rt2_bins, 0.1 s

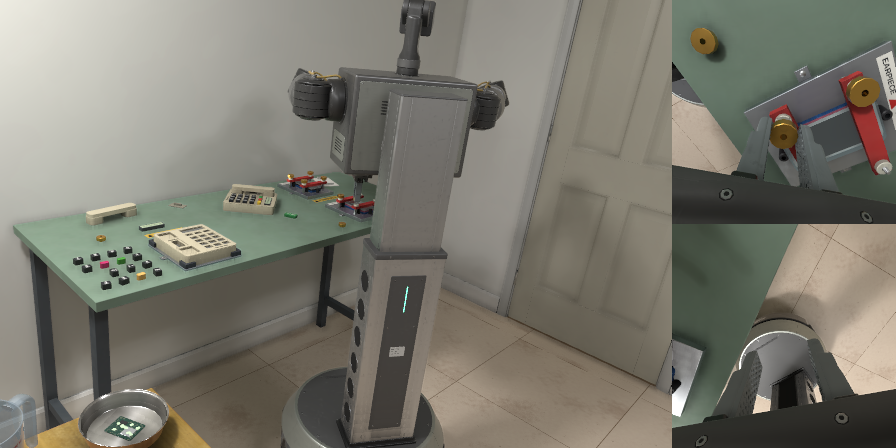R 375 -261 95, 0 0 -100, -34 -94 0, 46. L 386 -11 80, 0 0 -100, 99 -16 0, 25. Base. Camera -1465 615 692, 90 -27 -35, -25 -96 10

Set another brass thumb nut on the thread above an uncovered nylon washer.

0 128 128 128 128 128 128 149 128 128 126 128 128 128 220 128 128 128
